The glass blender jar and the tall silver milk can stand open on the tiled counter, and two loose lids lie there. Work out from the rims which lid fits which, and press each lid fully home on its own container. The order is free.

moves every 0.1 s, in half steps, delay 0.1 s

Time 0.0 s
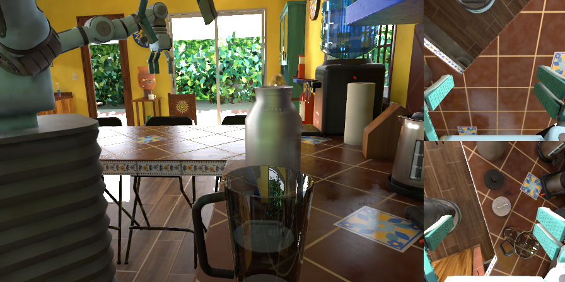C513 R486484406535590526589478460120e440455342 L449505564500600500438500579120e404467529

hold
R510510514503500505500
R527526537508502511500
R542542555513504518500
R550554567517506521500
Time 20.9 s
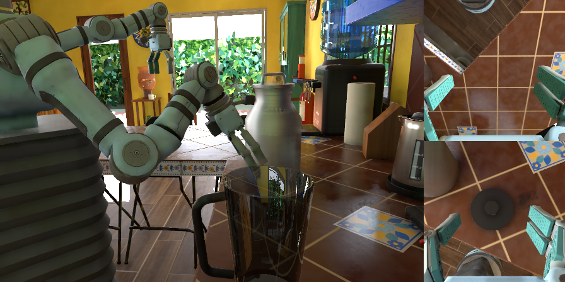C513 R521556435548587515526502404103e461542390 L449505564500600500438500579120e403466529

hold
hold
hold
R510520502500500500460
R517540505500500500460
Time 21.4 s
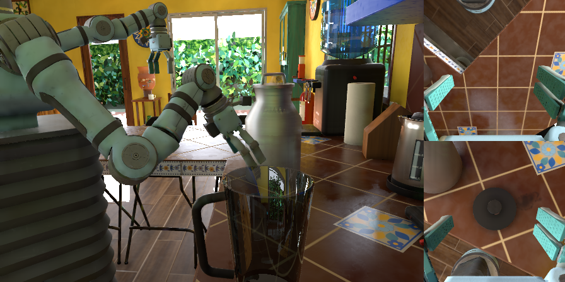C513 R520557437548586515531500405120e460543392 L449505564500600500438500579120e403466529

R523552508502500502460
R523554508502500500460
R521558505500500498473
R519558505
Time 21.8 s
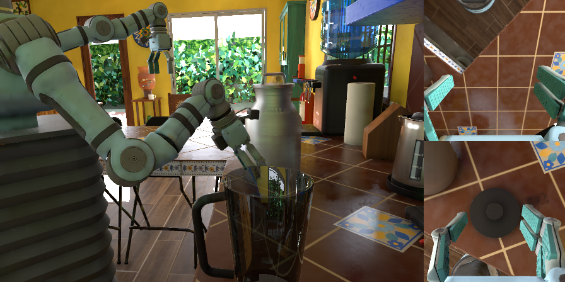C513 R524566438547587516531501405085e458545394 L449505564500600500438500579120e403466529

R517552505
R514544504
R508534503
R504524503
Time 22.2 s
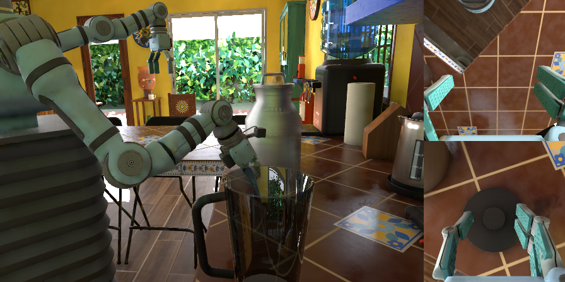C513 R529579440547587516531500405068e456547396 L449505564500600500438500579120e403466529

R502512500
R500504500
hold
R500500500500500500460
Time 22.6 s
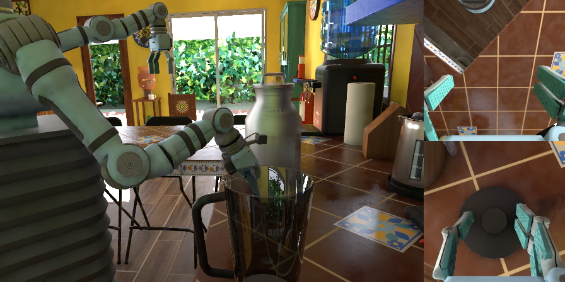C513 R529582440548587516531500405068e455548397 L449505564500600500438500579120e403466529

R500500500500500500460
R500500500500500500460
R500500500500500500460
R500500500500500500490
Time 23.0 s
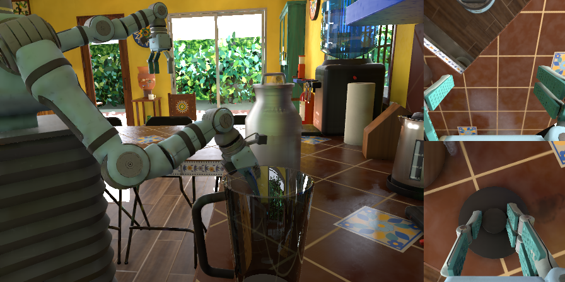C513 R529582440548587516531500405039e455548397 L449505564500600500438500579120e403466529

R500500500500500500490
R500500500500500500490
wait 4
R498476498500502500500
R499450496502504500500
R497426483506512501500
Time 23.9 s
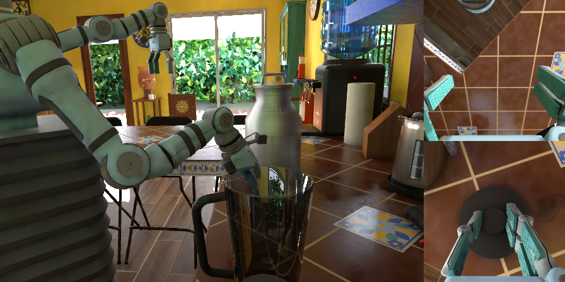C513 R529582440547587516531500405038e455548397 L449505564500600500438500579120e403466529

R495414467510520500500
R496410449512526500500
R496412437512528502500
R497416429510530504500
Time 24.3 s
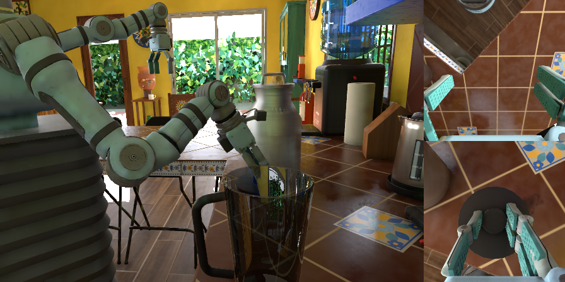C513 R528563434550585515518507402038e460542389 L449506565500600500438500579120e403466529

R495418426508530503500
R492418424506532503500
R487420427504532503500
R481418428502534500500
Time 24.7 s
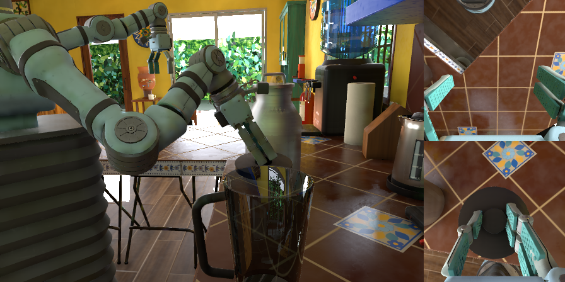C513 R527548420552585510499513401038e466528372 L449505564500600500438500579120e403466529

R475418429502536500500
R468422432502536500500
R466430436502536500500
R467440440500538502500
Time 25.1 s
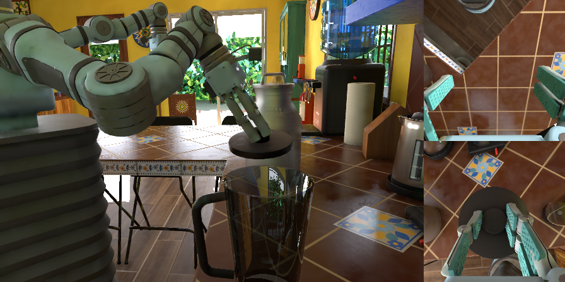C513 R522529404553585498471516406038e468508357 L449505564500600500438500579120e403466529

R467450442500538502500e476380460
R468464448499538504500e475384468
R468472457499538506500
R473480455499538506500e502504500
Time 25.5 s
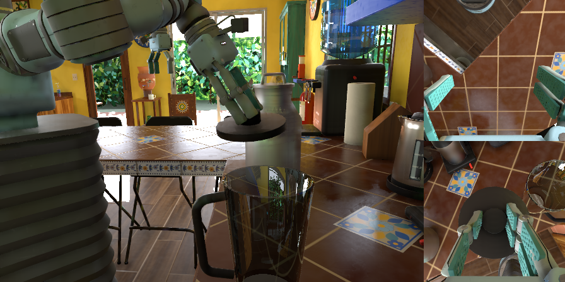C513 R516519393551584485449516415038e463484348 L449505564500600500438500579120e403466529

R479490456497538506500e504512501
R483502457497538508500e490460496
R485506457494538509500e485432496
R486504463496536510500e487440504
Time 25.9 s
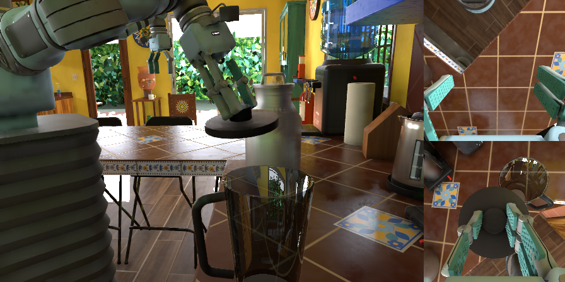C513 R511516383540587470425513435038e462480348 L449505564500600500438500579120e403466529

R489504466499536508500
R493506467497538508500
R495508467497536508500
R497508467497536508500
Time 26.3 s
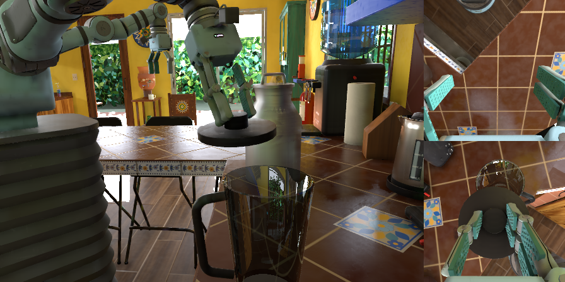C513 R509518377527588461411507454038e461469349 L449505564500600500438500579120e403466529

R501506468497536506500
R503506470495532503500
R502504476496528501500
R501502482496522501500
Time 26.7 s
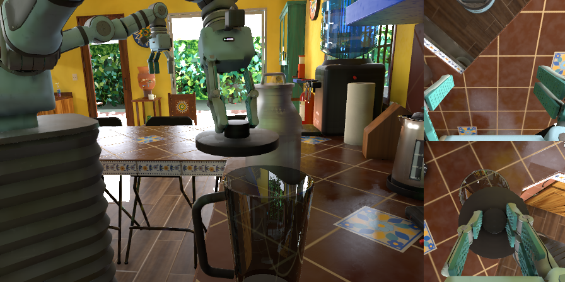C513 R509520369509588453402501482038e462464352 L449505564500600500438500579120e403466529

R500500488496516499500
R501498494498508500500
hold
hold
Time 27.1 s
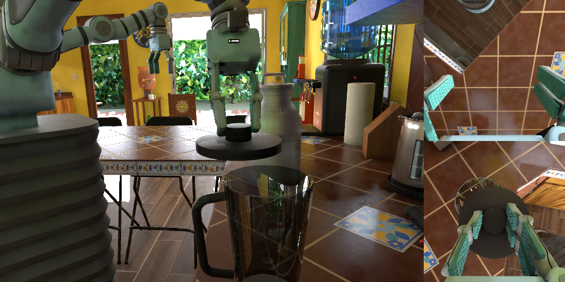C513 R509521366502587450400500495038e463461355 L449505564500600500438500579120e404466529

hold
R511500483
R523500467
R533504459
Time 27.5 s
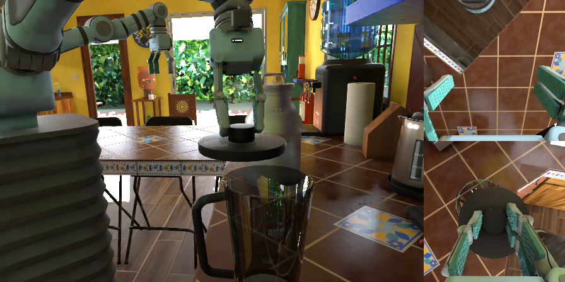C513 R511521363502587451400499495038e463462355 L449505564500600500438500579120e403466529

R535510457
R528522466
R520530477
R510528487
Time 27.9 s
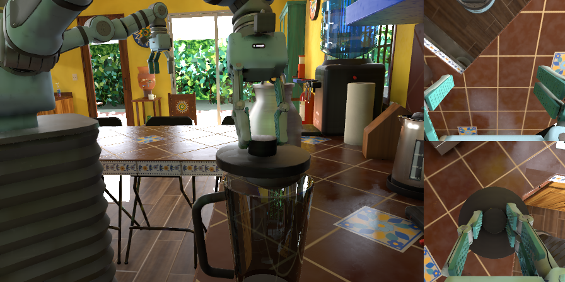C513 R517524355501587451400499495038e464466354 L449505564500600500438500579120e404466529

R503520496
R500510502
hold
R500500500
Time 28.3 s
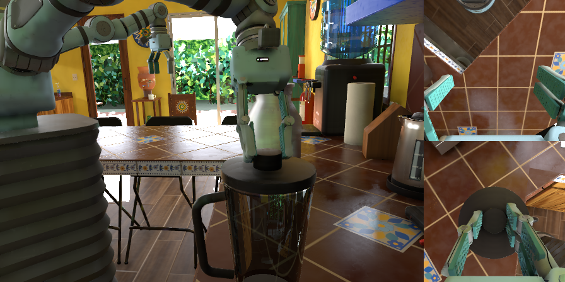C513 R518528354502587450400500495038e465468354 L449505564500600500438500579120e404466529

hold
hold
R500502500
R500504500
R500506500
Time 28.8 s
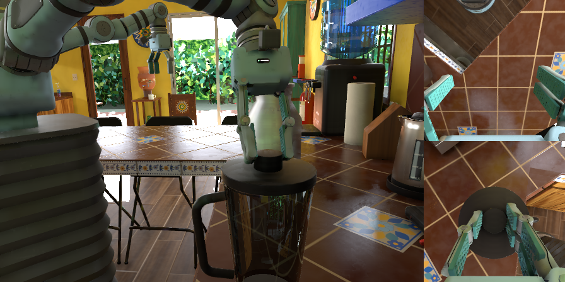C513 R518529354502587450400499495038e465468354 L449505564500600500438500579120e404466529

R500506500
R500508500
R500512498
R500516498
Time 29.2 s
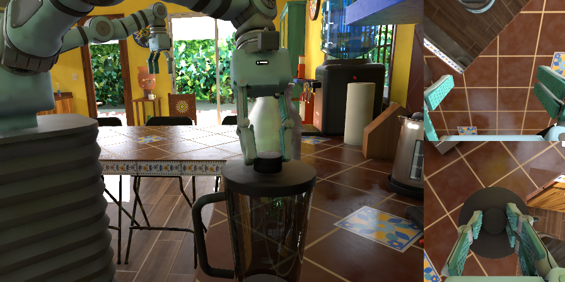C513 R518529354503586450400500495038e466468354 L448505565500600500438500579120e404466529

R501520496
R501520496
R501520496
hold
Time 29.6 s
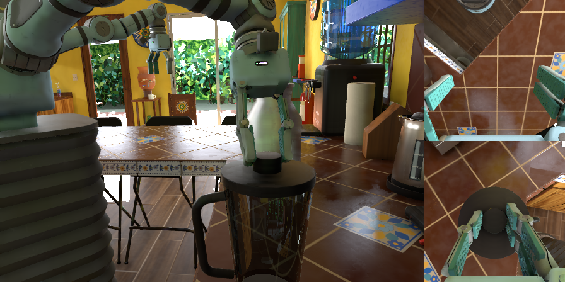C513 R518529354503586449400500495038e466468354 L448506565500600500438500579120e404466529

hold
R502516498
R500510498
R500504500
R500500500
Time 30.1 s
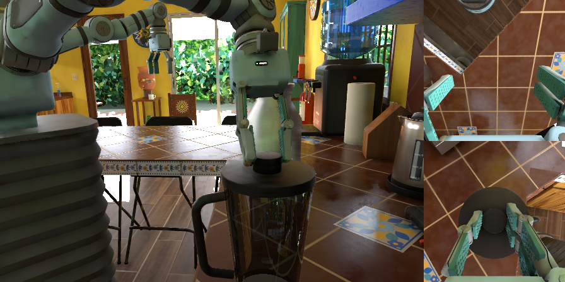C513 R518529354503586450400500495038e466469354 L448505565500600500438500579120e404466529

R498498502
hold
hold
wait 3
R498500502500500500524
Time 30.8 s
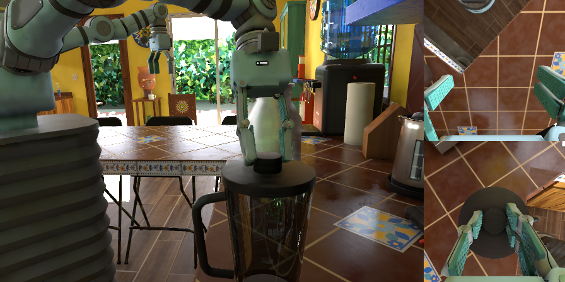C513 R518529354503587450400500495038e465469354 L449505564500600500438500579120e404466529

hold
hold
hold
hold
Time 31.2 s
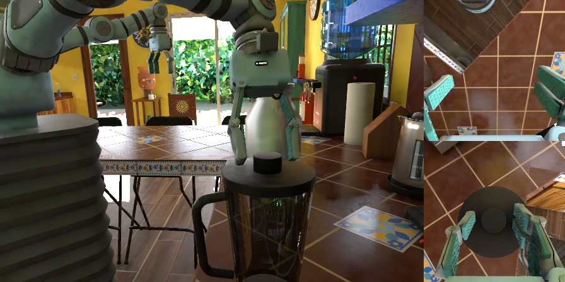C513 R518529355503587450400500495062e465469354 L449505564500600500438500579120e404466529

hold
R500496500
R496476512
R488454524500500500540
R473444540500500500540
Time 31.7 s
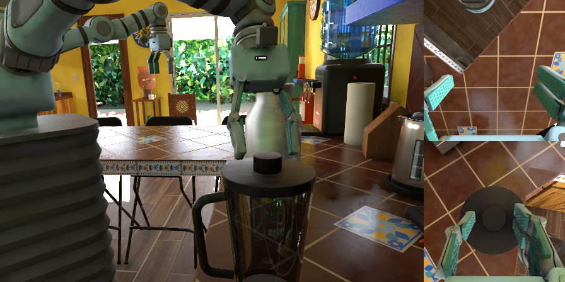C513 R518526356503587450400500495062e465467354 L449505564500600500438500579120e404466529

R459446552502500500540
R446458558502500502540
R443472556502502502534
R445484550
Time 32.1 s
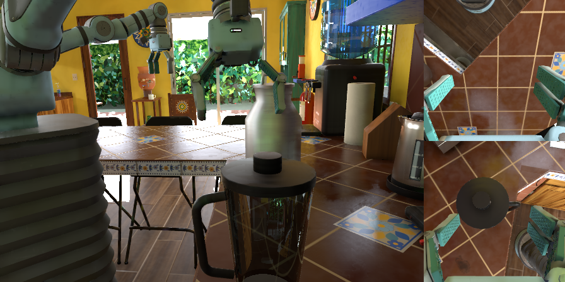C513 R510517366504587450400501494105e463458356 L449505564500600500438500579120e404466529

R453492543
R464498535
R474500526
R485500516
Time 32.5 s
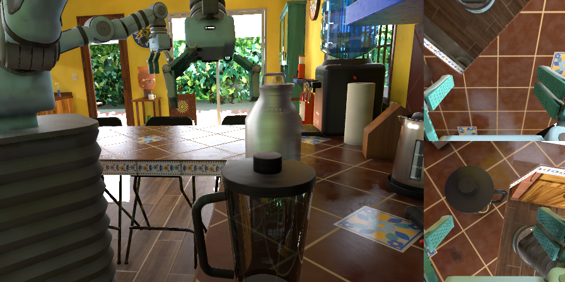C513 R500514376503586450400501495120e461451359 L449505564500600500438500579120e404466529

R495500505502500502500
hold
hold
hold
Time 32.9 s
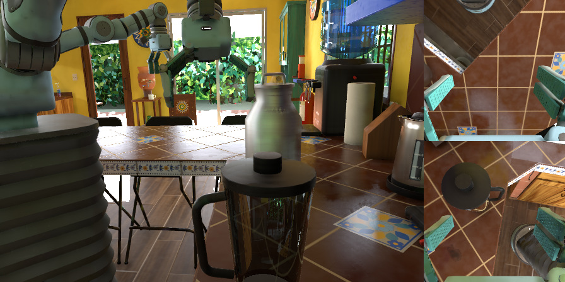C513 R498514377503587450400500495120e460449361 L449505564500600500438500579120e404466529

hold
hold
hold
hold
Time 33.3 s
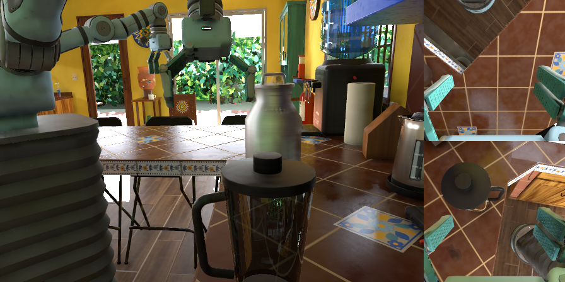C513 R498514377502587450400500495120e460449360 L449505564500600500438500579120e404466529

hold
hold
hold
hold
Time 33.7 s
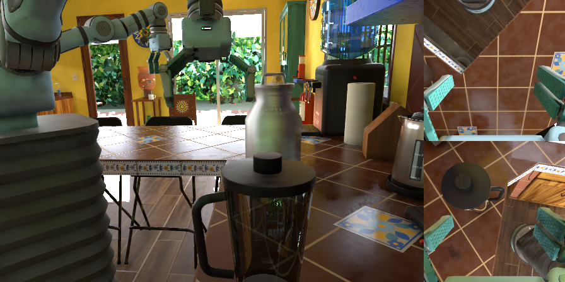C513 R499514377502587450400500495120e460449360 L449505564500600500438500579120e404466529

done
